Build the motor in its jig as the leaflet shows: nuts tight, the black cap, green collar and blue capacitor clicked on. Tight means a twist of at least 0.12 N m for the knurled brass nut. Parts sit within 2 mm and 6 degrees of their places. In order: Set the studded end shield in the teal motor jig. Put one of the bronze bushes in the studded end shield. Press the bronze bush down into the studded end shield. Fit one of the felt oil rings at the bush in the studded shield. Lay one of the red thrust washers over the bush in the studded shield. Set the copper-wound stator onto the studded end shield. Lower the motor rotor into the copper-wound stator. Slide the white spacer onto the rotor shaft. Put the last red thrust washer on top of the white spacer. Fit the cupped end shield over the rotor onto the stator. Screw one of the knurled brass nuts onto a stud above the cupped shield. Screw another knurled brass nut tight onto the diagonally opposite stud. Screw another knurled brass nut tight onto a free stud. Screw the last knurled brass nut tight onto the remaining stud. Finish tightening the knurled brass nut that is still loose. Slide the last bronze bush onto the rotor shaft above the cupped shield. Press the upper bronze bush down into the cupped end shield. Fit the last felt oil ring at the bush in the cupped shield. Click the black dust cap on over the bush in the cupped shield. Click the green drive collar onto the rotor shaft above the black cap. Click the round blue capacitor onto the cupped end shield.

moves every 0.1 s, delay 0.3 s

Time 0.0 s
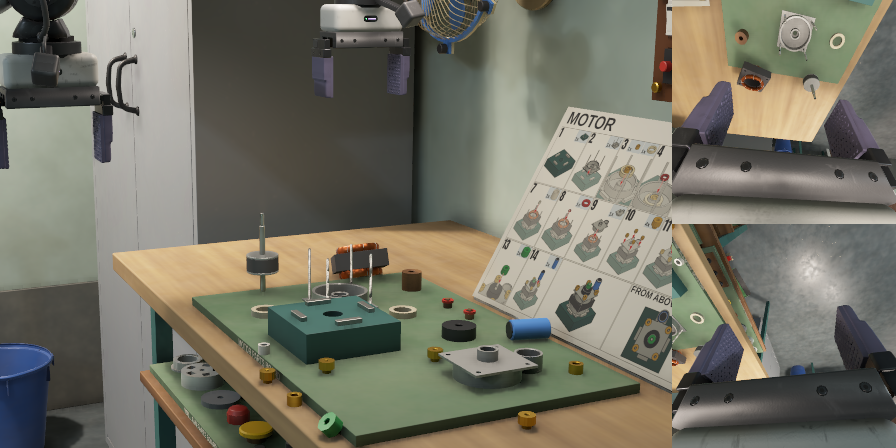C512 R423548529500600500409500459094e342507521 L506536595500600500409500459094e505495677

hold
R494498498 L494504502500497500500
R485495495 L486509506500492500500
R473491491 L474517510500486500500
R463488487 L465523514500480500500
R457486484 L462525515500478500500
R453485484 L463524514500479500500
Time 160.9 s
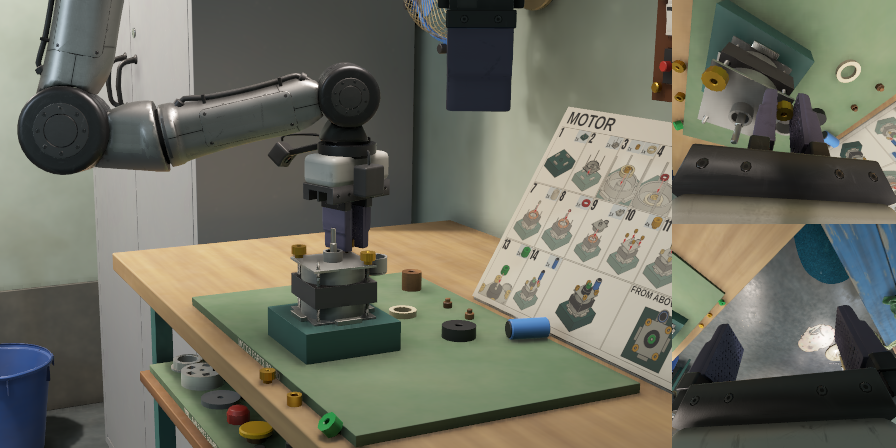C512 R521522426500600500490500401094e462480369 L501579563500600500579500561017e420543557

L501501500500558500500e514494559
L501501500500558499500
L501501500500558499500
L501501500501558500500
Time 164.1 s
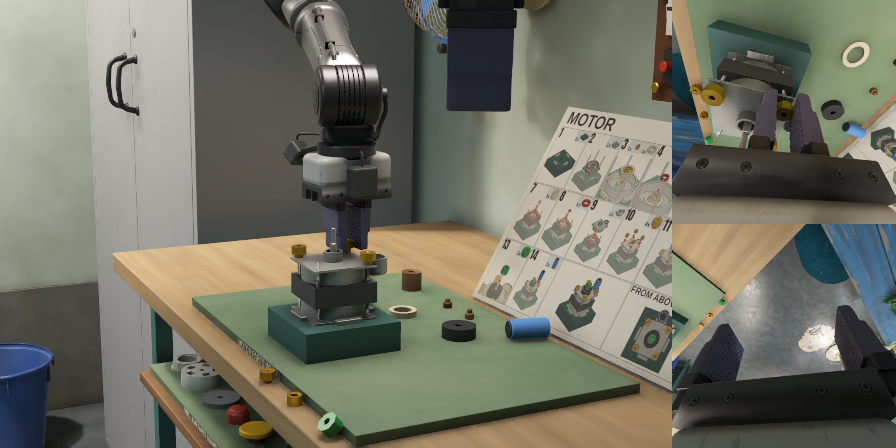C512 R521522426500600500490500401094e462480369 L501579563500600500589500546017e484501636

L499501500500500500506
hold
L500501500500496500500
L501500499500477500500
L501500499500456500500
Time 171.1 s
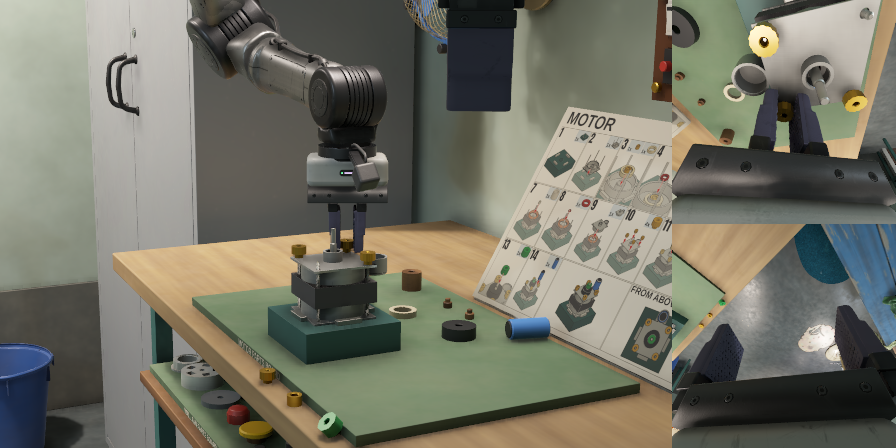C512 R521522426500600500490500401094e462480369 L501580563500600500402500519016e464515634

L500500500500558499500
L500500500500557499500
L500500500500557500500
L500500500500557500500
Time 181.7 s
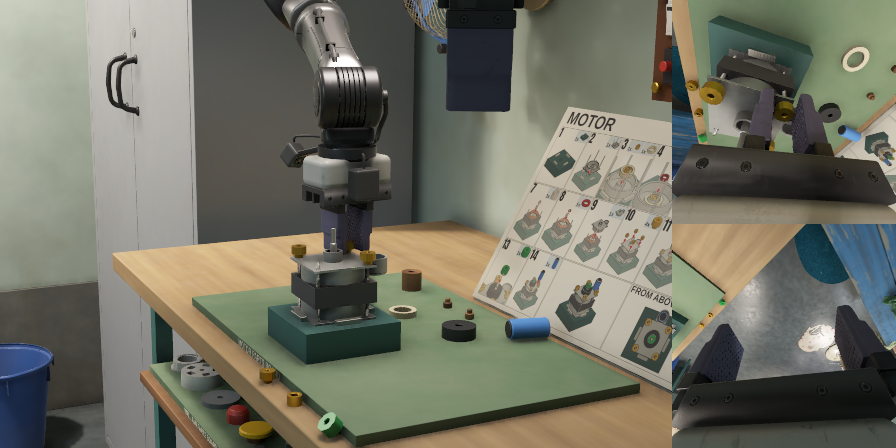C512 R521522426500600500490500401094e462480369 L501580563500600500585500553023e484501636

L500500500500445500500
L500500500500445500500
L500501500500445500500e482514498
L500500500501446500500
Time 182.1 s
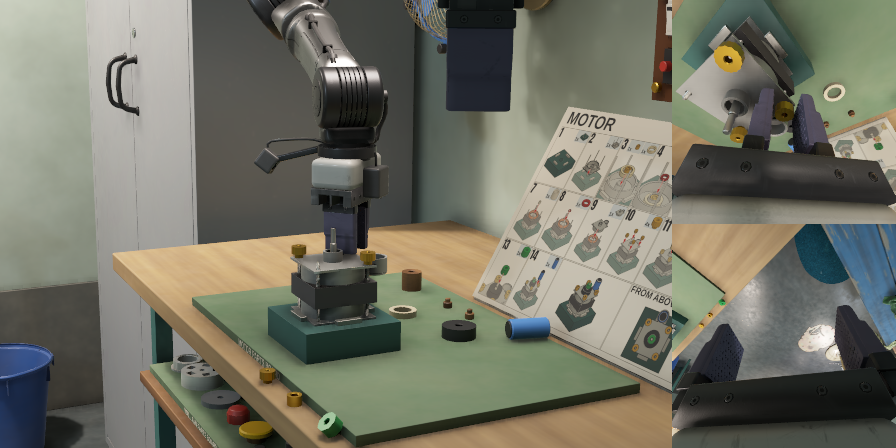C512 R521522426500600500490500401094e462480369 L501580563500600500522500598023e478506636

L500500500501446500500
L500500500500445500500
L500501500500445500500
L500500500500445500500
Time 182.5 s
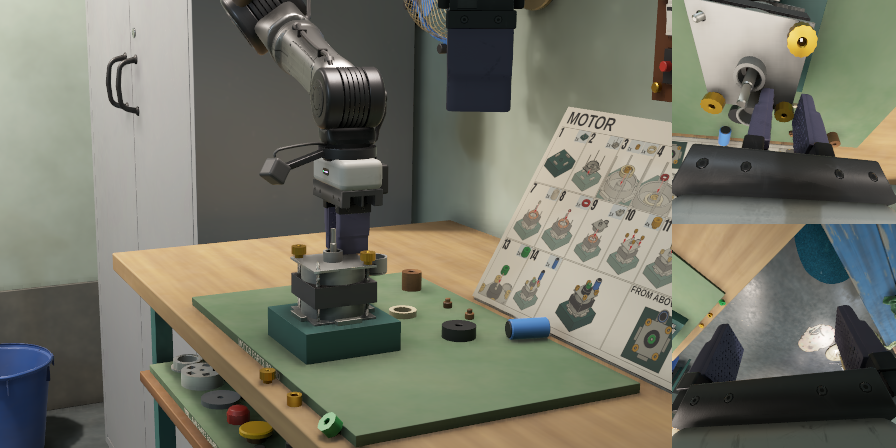C512 R521522426500600500490500401094e462480369 L501580563500600500454500589023e472510636

L500500500500446500500
L500500500500445500500
L500500500500445500500
L500500499500446500500
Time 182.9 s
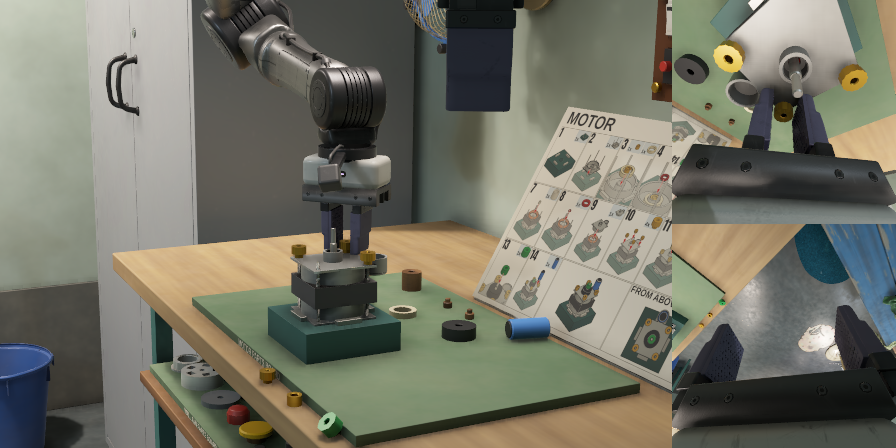C512 R521522426500600500490500401094e462480369 L501580563500600500404500528023e465515634

L500500500500446500500
L500500500501445500500e473518483
L500500500501445500500
L500501499500445500500
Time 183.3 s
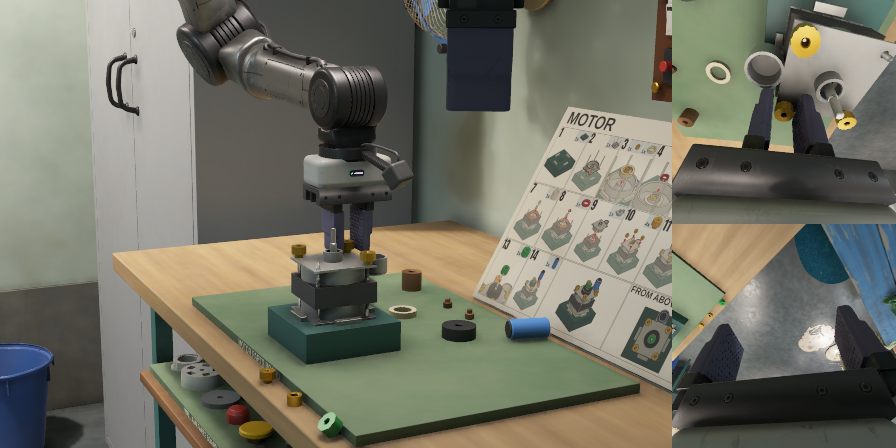C512 R521522426500600500490500401094e462480369 L501580563500600500418500443023e454523629

L500501500500446499500
L500500500500446500500
L500500500500446500500
L500500500500445500500
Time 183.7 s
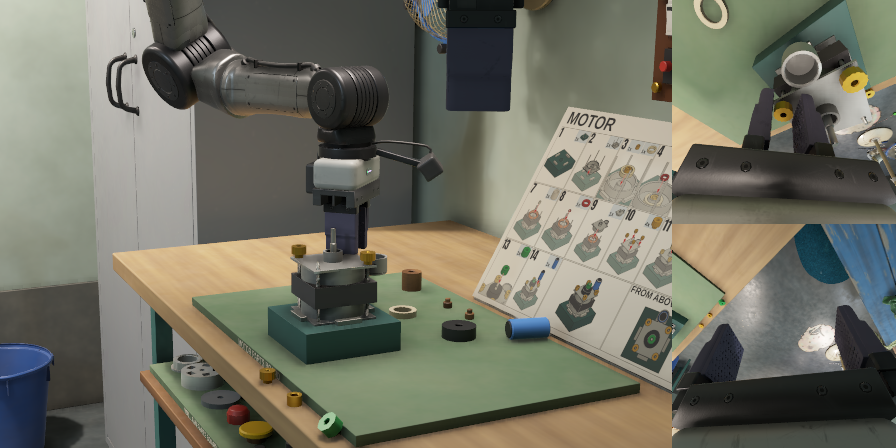C512 R521522426500600500490500401094e462480369 L502580563500600500485500401023e442531620

L500500500500445500500
L500500500500446500500
L500500500501446500500
L500500500501446500500
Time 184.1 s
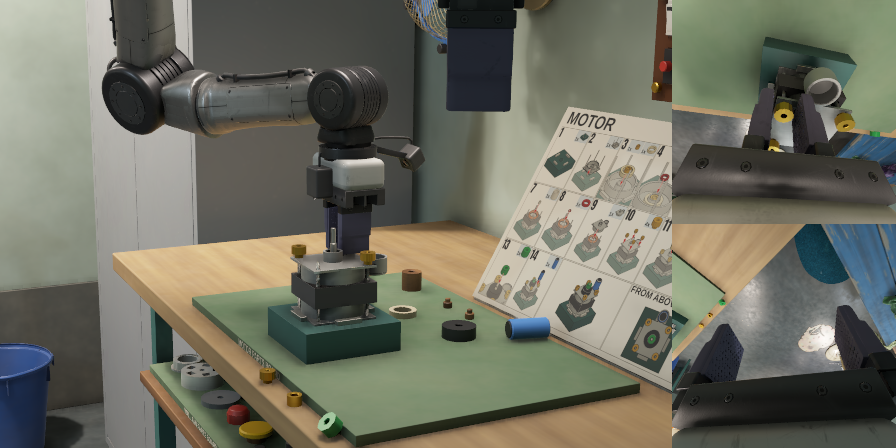C512 R521522426500600500490500401094e462480369 L501580563500600500560500420023e431538605

L500500499500445500500e485509450
L501500499500446499500
L501499500501446500500
L500500500501446500500e495500445
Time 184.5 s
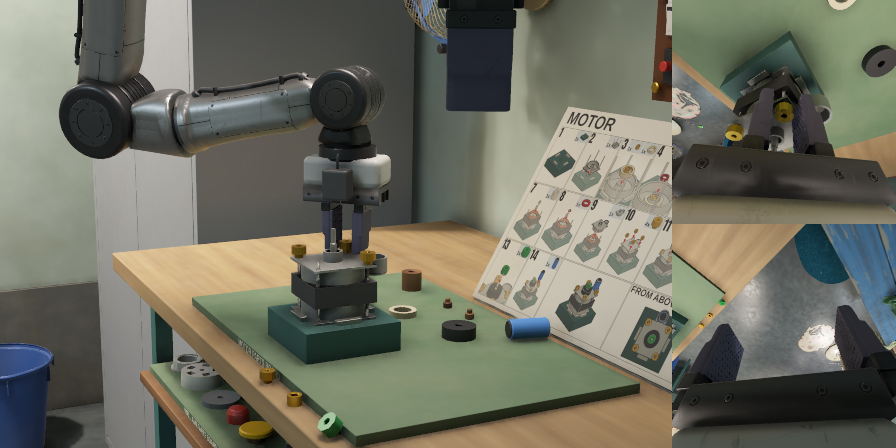C512 R521522426500600500490500401094e462480369 L501580564500600500597500478023e424542589

L500500499500446500500
L500500500500449500500e500496456
L501500500501468500500
L501500501501488500500
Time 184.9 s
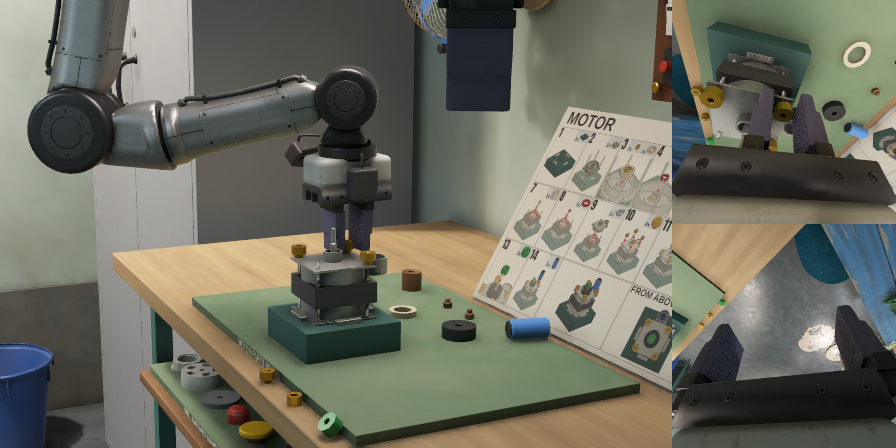C512 R521522426500600500490500401094e462480369 L501580563500600500578500562023e420543561

hold
hold
L500499499500501499486
hold
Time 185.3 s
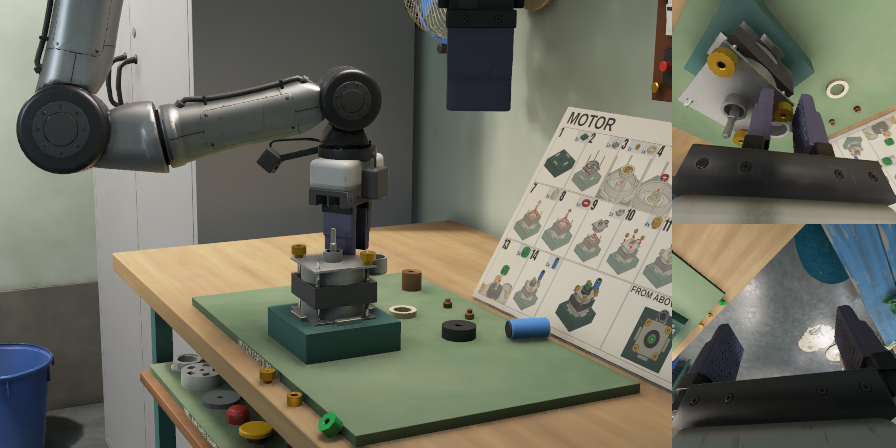C512 R521522426500600500490500401094e462480369 L501580564500600500548500588023e421542554

L500500500500501500500
L501500500500504500500
L501500500500523500500e499504527
L501500500500545500500
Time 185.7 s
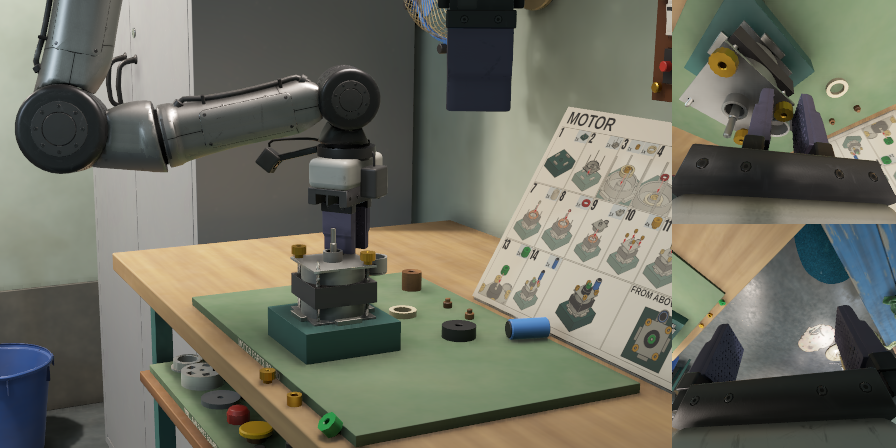C512 R521522426500600500490500401094e462480369 L501580563500600500549500587017e420542554

L500500500500556500500e502503558
L500500500500557500500
L500500500500558500500e510496559
L500500500500558500500
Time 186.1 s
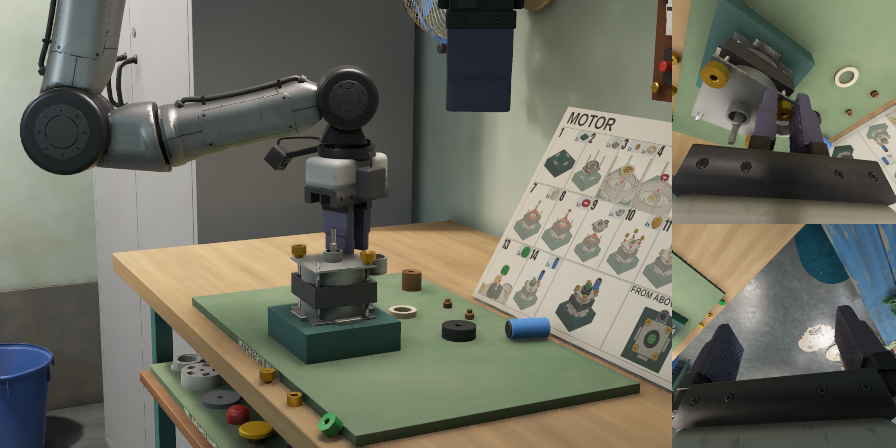C512 R521522426500600500490500401094e462480369 L501580563500600500581500559016e421544570

L500500500500558500500
L500500500501557500500e521488553
L500500500500557500500
L500500500500557500500
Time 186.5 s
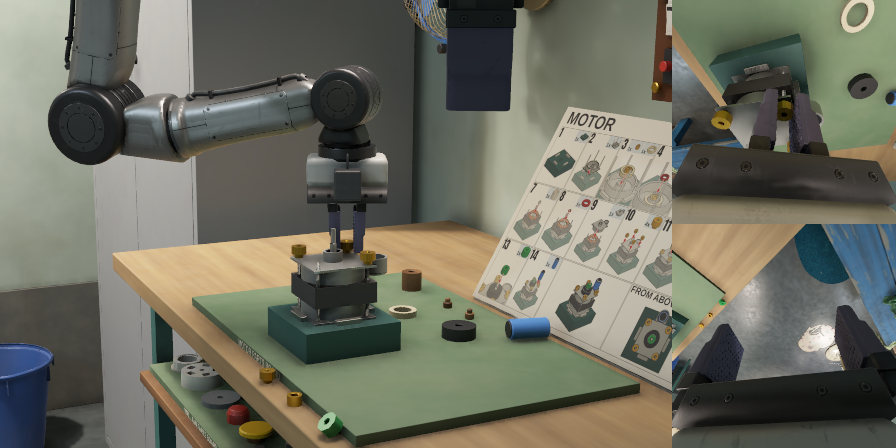C512 R521522426500600500490500401094e462480369 L501580563500600500599500490016e424542588

L500500500500558500500
L500500500500558500500
L500500500500557500500
L500500500500557500500
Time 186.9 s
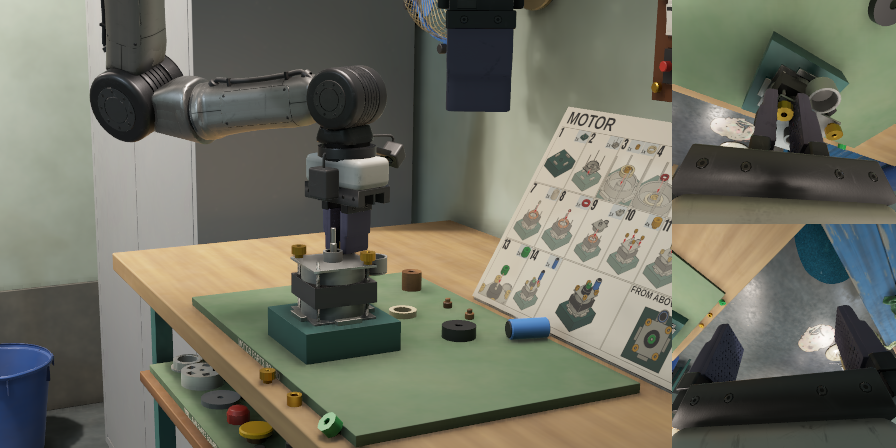C512 R521522426500600500490500401094e462480369 L501580563500600500551500414016e436535613

L500501500500557500500
L500501500500557500500
L500501500500557500500
L500501499500557500500
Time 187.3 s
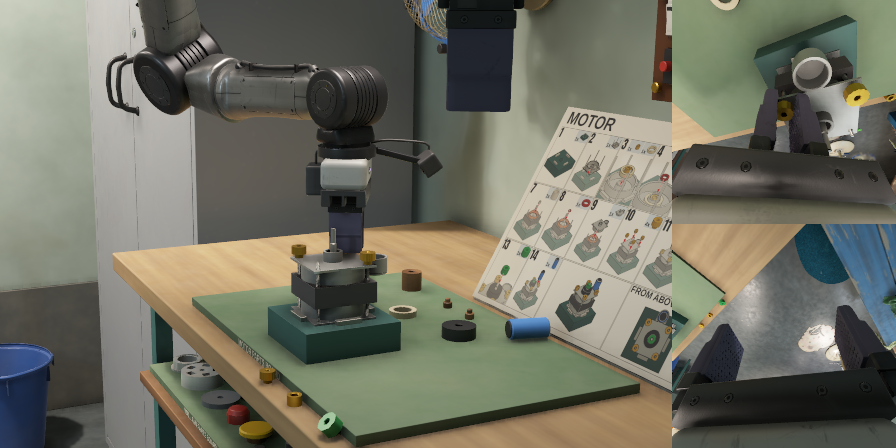C512 R521522426500600500490500401094e462480369 L501580563500600500469500405016e449526625

L500501499500557500500
L500501499500557500500
L500501499500557500500
L500501499500557500500
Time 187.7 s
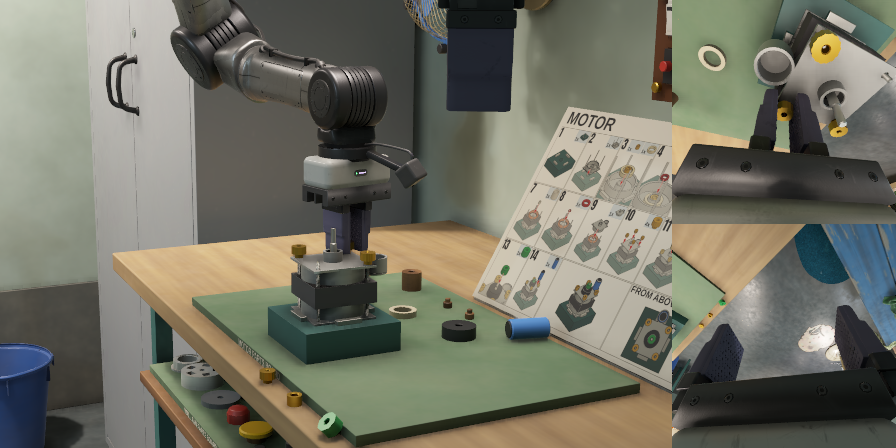C512 R521522426500600500490500401094e462480369 L501580563500600500414500449016e457521631

L500501499500557499500
L500501499500558499500
L500501499500558500500
L499501499500558500500
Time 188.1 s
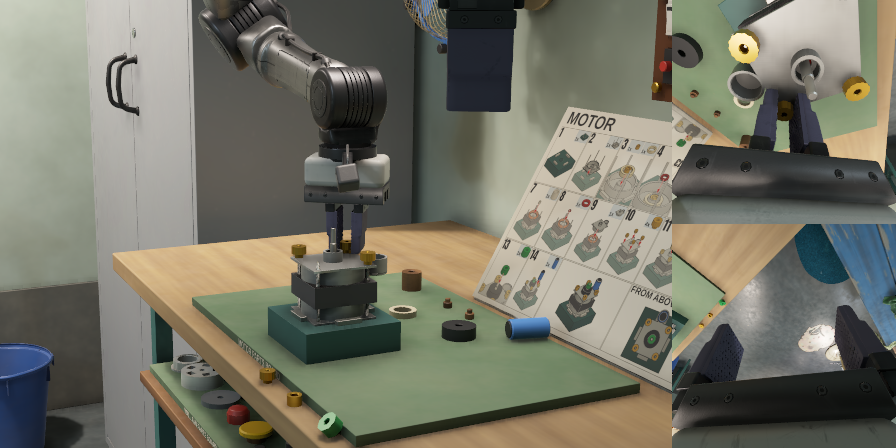C512 R521522426500600500490500401094e462480369 L501580563500600500408500539016e468513635

L499501500500557500500
L499501500500557500500
L499501500500558500500
L500501500500558500500
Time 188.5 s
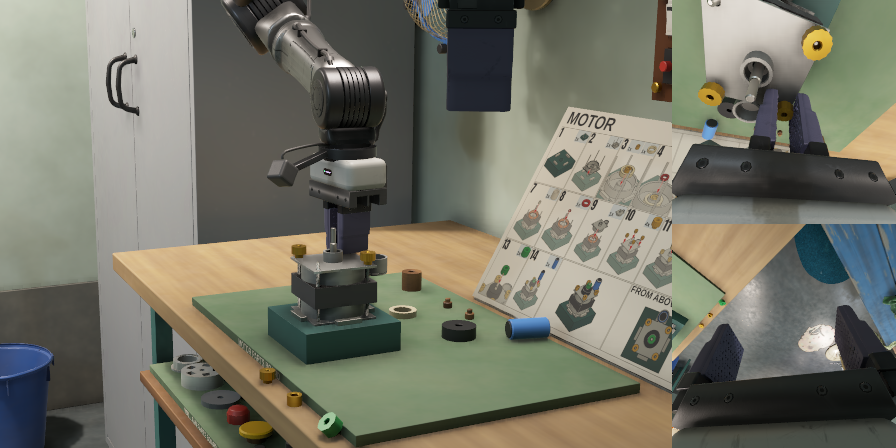C512 R521522426500600500490500401094e462480369 L502580563500600500467500595016e475507636

L500501500500558500500
L500500500500555500500
L500500500500535500500
L500500499500514500500
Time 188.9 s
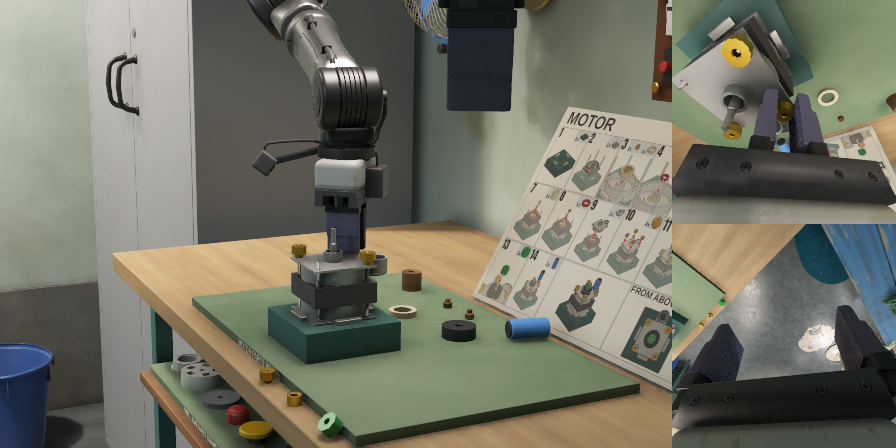C512 R521522426500600500490500401094e462480369 L501580563500600500538500592016e480504636

hold
hold
hold
hold
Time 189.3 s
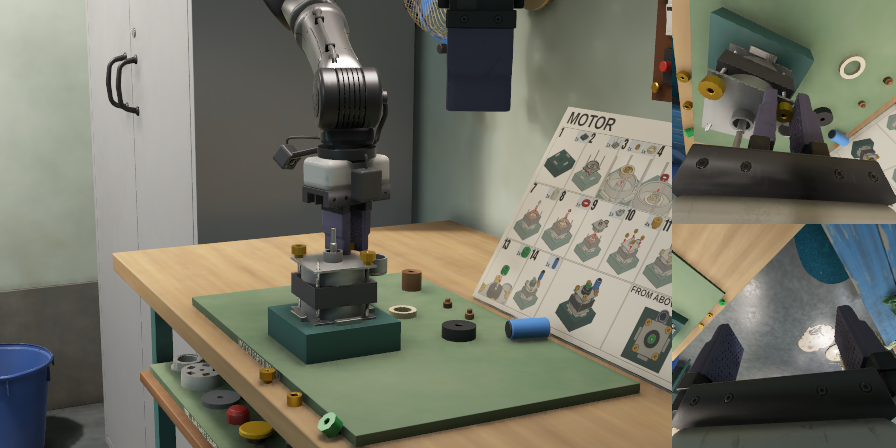C512 R521522426500600500490500401094e462480369 L501580564500600500579500561016e484501636

hold
L499500499
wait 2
L499500499500511500500
L499500499500521500500
L499500499500517500500
hold
L499500499
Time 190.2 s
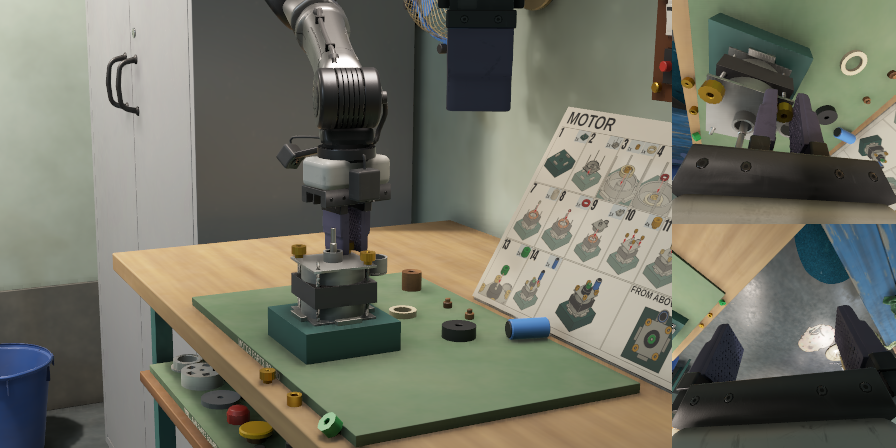C512 R521522426500600500490500401094e462480369 L501580564500600500585500552016e485501636

hold
L499500499500501500510
L499500499500501500507
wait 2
L500499500
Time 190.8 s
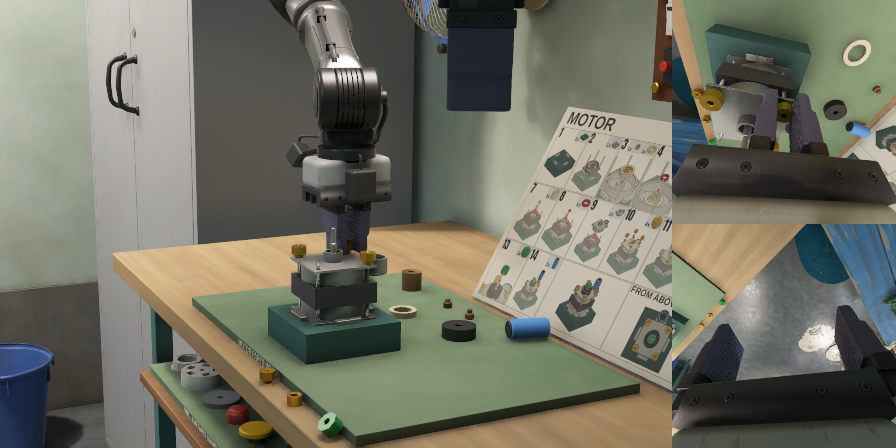C512 R521522426500600500490500401094e462480369 L501580564500600500590499544016e486500636

L501491500
L500481499
L497470494
L491465487500498500500
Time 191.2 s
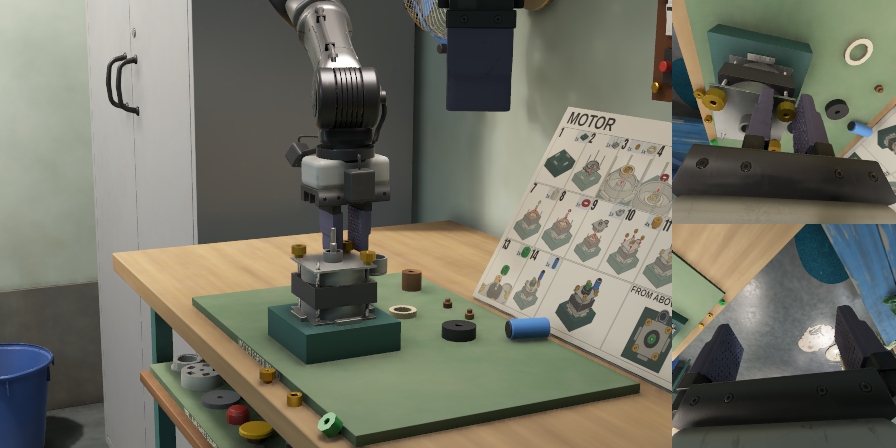C512 R521522426500600500490500401094e462480369 L501580563500600500590500543023e486500636

L482473474500490500500
L474486462500480501500
L470499455500471501500
L470508455500467500500
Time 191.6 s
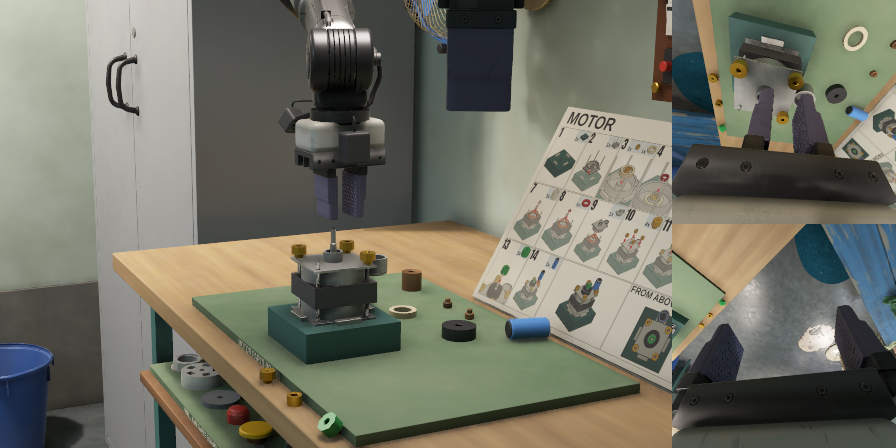C512 R521522426500600500490500401094e462480369 L497566558501600500588499548023e488498635

L470515456500465500500e485548460
L471520458500464500500
L476531465500464500500
L483541474500465500500
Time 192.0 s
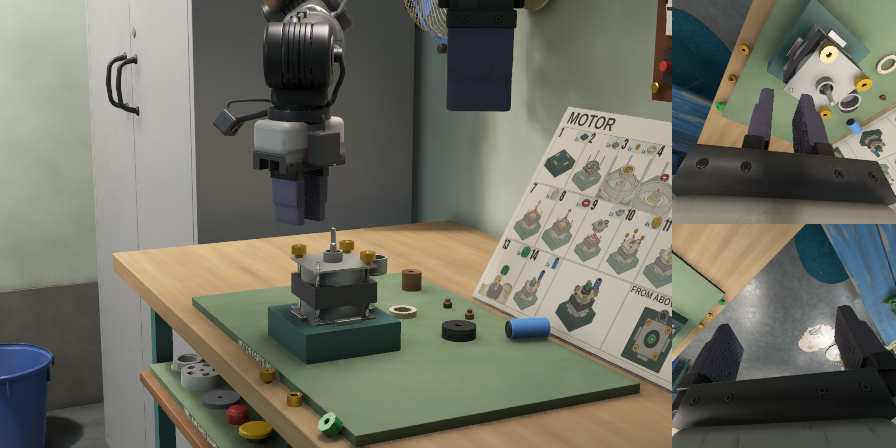C512 R521522426500600500490500401094e462480369 L487568541500600500563500578023e488511625

L490547486500466500500
L495547494500468499500
L499543498500472499500
L500536500499477500500
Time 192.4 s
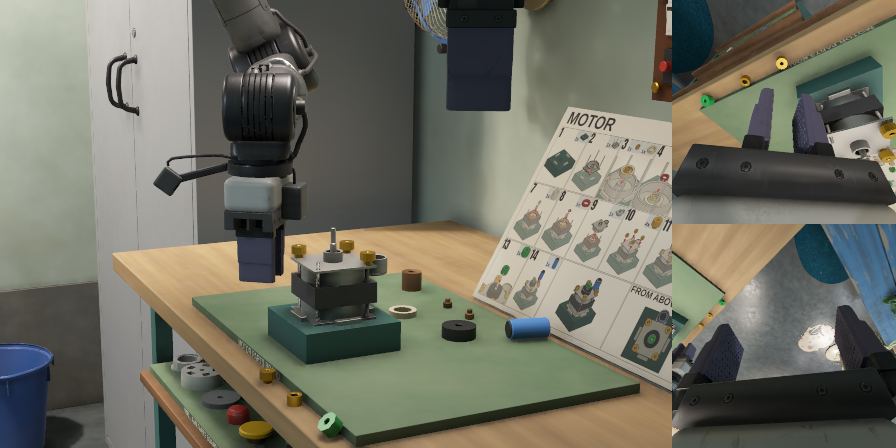C512 R521522426500600500490500401094e462480369 L477582528500600500516500599023e477528610

L500527500499486500500
L500519501500494500500
L500510500
hold
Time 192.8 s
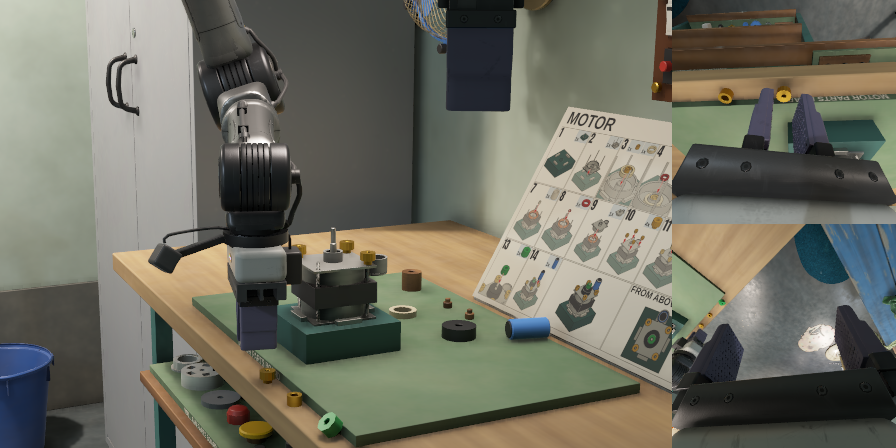C512 R521522426500600500490500401094e462480369 L477599527500600500477500597023e466534606

hold
hold
hold
hold
L501500501
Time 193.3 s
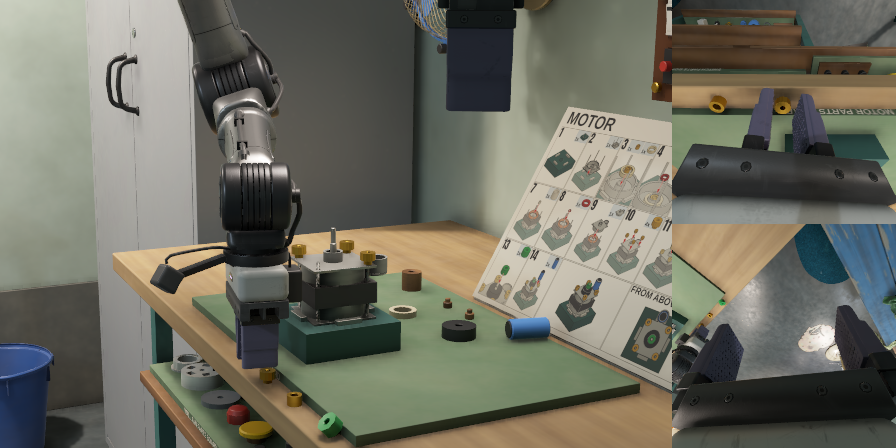C512 R521522426500600500490500401094e462480369 L477603527500600500475500597023e465535605

hold
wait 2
L500506500
L500512500
L499513500
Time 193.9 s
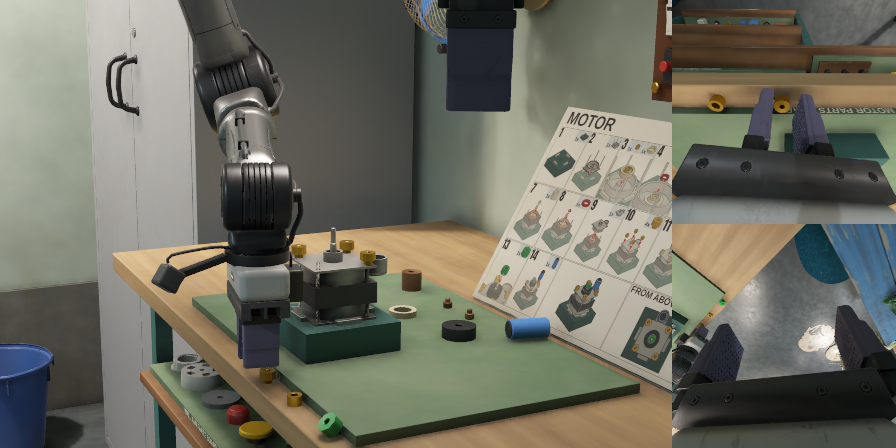C512 R521522426500600500490500401094e462480369 L477603527500600500475500597023e465535605

L500510500
L500506500
hold
L500500500
